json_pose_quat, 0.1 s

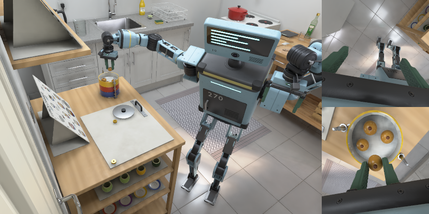R 207 -788 191, 1 1 -100, 35 -94 -1, 30. L 341 265 435, 0 0 -100, 0 -100 0, 110. Base. Camera 1240 226 970, -69 -39 -62, -53 84 6
{"right": {"position": [0.207, -0.788, 0.191], "rotation": [0.005, -0.984, -0.177, -0.004], "gripper": 0.030}, "left": {"position": [0.341, 0.265, 0.435], "rotation": [0.001, 1.000, 0.001, 0.001], "gripper": 0.110}, "base": [0.000, 0.000, 0.000]}

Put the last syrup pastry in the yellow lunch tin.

{"right": {"position": [0.203, -0.797, 0.175], "rotation": [0.001, -0.984, -0.177, -0.002], "gripper": 0.028}, "left": {"position": [0.341, 0.266, 0.435]}}
